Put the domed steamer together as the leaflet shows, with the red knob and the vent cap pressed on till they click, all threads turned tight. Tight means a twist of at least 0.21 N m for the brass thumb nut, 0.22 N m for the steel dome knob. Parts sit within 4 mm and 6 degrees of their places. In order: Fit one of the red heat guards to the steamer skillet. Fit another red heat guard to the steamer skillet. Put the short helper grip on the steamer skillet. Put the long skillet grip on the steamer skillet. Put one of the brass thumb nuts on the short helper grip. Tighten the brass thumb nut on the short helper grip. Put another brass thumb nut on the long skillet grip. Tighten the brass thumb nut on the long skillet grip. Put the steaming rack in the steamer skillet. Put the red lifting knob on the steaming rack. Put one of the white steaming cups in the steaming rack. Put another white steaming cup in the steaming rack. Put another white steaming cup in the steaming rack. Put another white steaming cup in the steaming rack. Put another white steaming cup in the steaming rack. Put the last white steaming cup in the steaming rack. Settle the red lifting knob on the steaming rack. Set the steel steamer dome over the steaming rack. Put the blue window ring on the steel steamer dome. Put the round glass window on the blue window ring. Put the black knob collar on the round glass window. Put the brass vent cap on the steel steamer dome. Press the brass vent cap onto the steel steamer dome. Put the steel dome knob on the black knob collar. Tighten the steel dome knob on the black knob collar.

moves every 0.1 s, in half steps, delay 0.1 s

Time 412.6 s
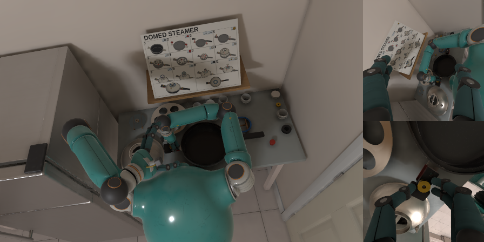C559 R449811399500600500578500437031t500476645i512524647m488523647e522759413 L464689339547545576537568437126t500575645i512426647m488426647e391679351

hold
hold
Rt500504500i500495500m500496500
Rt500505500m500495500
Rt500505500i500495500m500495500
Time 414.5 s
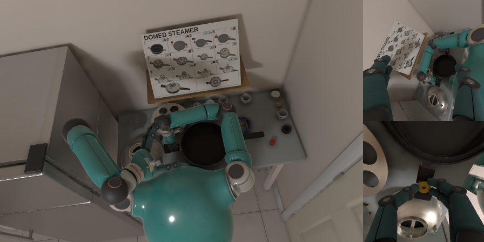C559 R449811399501600500527500404016t500483644i512515646m488517646e522759413 L464689339547545576537568437126t500575645i512426647m488426647e391679351

R499500498498504501500
hold
hold
hold
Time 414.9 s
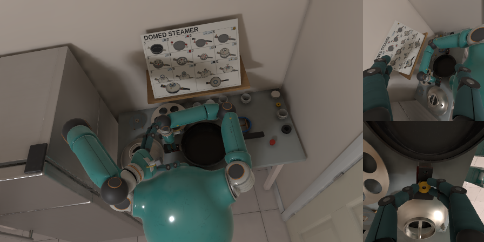C559 R449811399500600500524500403016t500483644i512515646m488517646e522759413 L464689339547545576537568437126t500575645i512426647m488426647e390679351

hold
R499502498500514500500t500529485i500478490m500475488
R499502498500530500500t500532482i500475488m500472486
R499502498500536500500t500533481i500475487m500471485
R499502498500536500500
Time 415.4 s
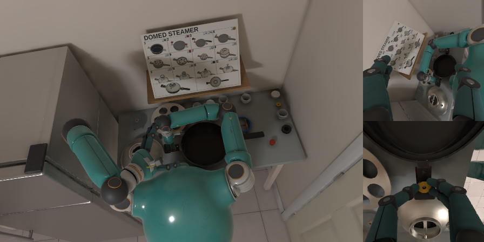C559 R449811399500600501507501400015t500484644i512514646m488518646e522759413 L464689339547545576537568437126t500575645i512426647m488426647e391679351

R499502498499536498500m500470485
R497506500499536498500i500477488m500475488
R499506498499536498500
R499506498500536500500
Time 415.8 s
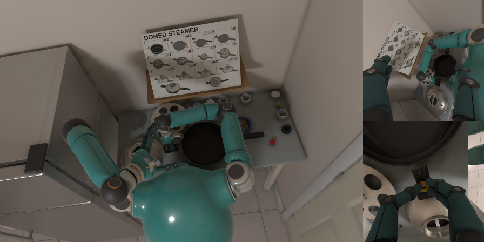C559 R449810399501600500480500402008t500488642i512512645m488515645e522759413 L464689339547545576537568437126t500575645i512426647m488426647e390679351

R499506498500536500500
R499506498500536500500
R497506500500536500500
R497506500500536500500
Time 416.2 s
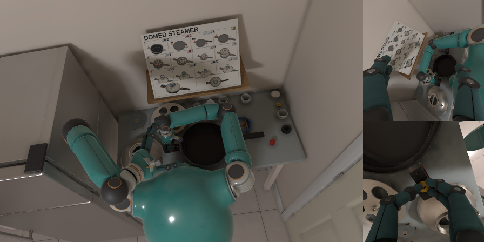C559 R449810399501600500453501412008t500488642i512512645m488515645e522759413 L465689339547545576537568437126t500575645i512426647m488426647e390679351

R498506501499536498500
R498506501499534498500
R498508501500522500500
hold
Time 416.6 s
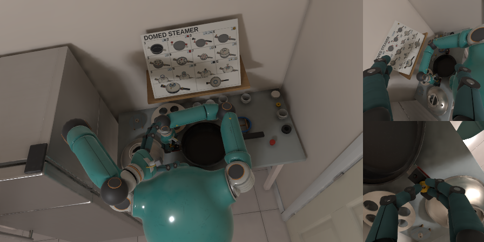C559 R449810399501600500438501422008t500488642i512511645m488515645e521759413 L464689339547545576537568437126t500575645i512426647m488426647e390679351

hold
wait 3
R498508501498506501500
R497508500500518500500
R497508500500528500500
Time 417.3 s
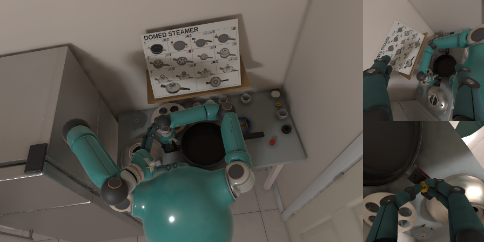C559 R449810399501600500431501427008t500488642i512511645m488515645e521759413 L465689339547545576537568437126t500575645i512426647m488426647e390679351

R497508500500534500500
R497508500500536500500
R497508500499524498500
hold
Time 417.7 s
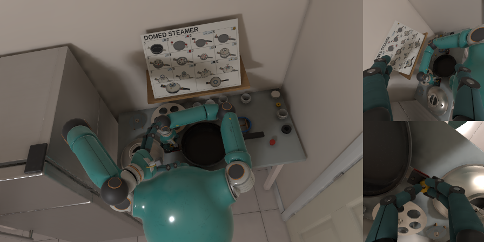C559 R449810399501600500419501441008t500488642i512511645m488515645e521759413 L465689339547545576537568437126t500575645i512426647m488426647e390679351

hold
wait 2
R500500500500500500500
hold
hold
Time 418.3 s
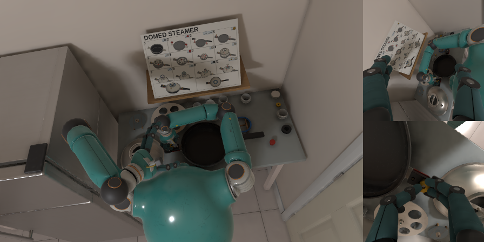C559 R449810399502600500420501440007t500488642i512511645m488515645e521759413 L464689339547545576537568437126t500575645i512426647m488426647e390679351

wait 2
Rt500523487i500483491m500479491
Rt500507496i500496497m500493497
Rt500492502i500509501m500505501
Rt500487503i500513502m500509502
Rt500485504i500515503m500511502
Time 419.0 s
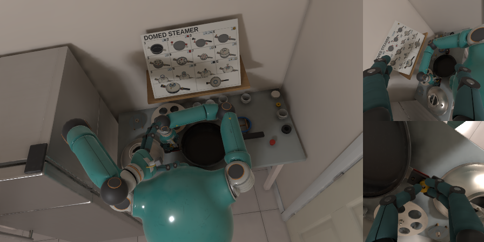C559 R449810399501600500419501441011t500487642i512513645m488516645e521759413 L464689339547545576537568437126t500575645i512426647m488426647e391679351

Rt500486503i500508501
Rt500495501m500503500
Rt500501500m500499500
Rm500499500
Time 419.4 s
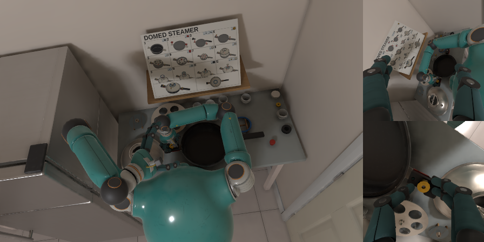C559 R449810399502600500419501441033t500474646i512524646m488524647e521759413 L464689339547545576537568437126t500575645i512426647m488426647e391679351

Rm500499500
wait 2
R498496501500502500500t500497500i500503500m500503500
R503488503498504501500
R526472513498508501500t500498500
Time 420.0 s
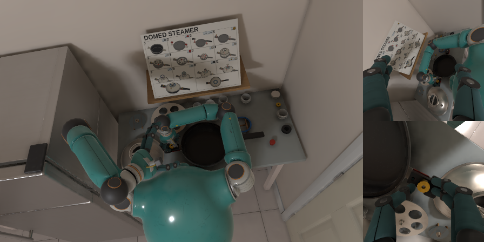C559 R449809399501600500419501442034t500474646i512525646m488525647e521759413 L464689339547545576537568437126t500575645i512426647m488426647e391679351

R556460525501514502500i500501500
R583474536501520502500
R603498546500524500500
R610512548500526500500
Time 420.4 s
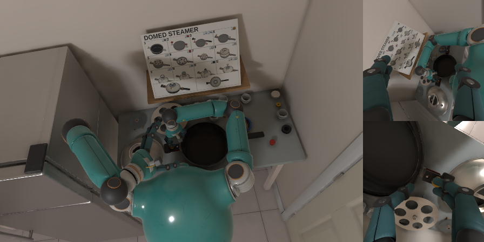C559 R466804406500600500411500454037t500473646i512527646m488527647e540756413 L464689339547545576537568437126t500575645i512426647m488426647e390679351

R610514548503526500500
R611514549503526500500
R608514549500526500500
R608514549500524500500
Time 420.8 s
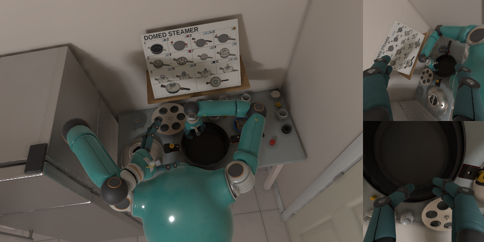C559 R487806415499600501404500471037t500473646i512527646m488527647e564757405 L464689339547544576537568437126t500575645i512426647m488426647e390679351

R608512549503524500500
R611514549508526501500
R611514549514528502500
R610514548515526503500
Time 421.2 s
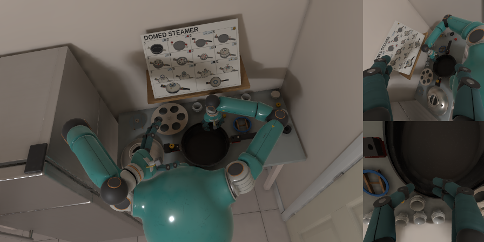C559 R515810427499600507400499492037t500473646i512527646m488527647e583755392 L464689339547545576537568437126t500575645i512426647m488426647e390679351

R610514548515526503500
R610514548518526503500
R612514546518526503500e549472433
R609512546518526506500
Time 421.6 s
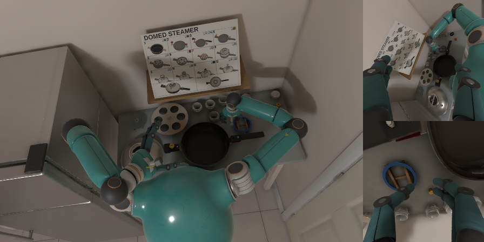C559 R536812437498598518400496509037t500473646i512527646m488527647e596751377 L464689339547545576537568437126t500575645i512426647m488426647e390679351

R610512548515526506500
R606512549498524501500
R603512548479524499500
R598514549472524500500
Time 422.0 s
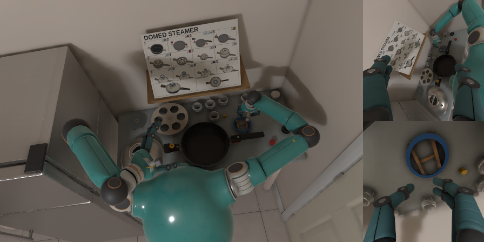C559 R560815447499598521404493528037t500473646i512527646m488527647e598750372 L464689339547544576537569437126t500575645i512426647m488426647e391679351

R597512548476524499500
R603512546488524497500
R609512546497526497500
R607514547503524497500
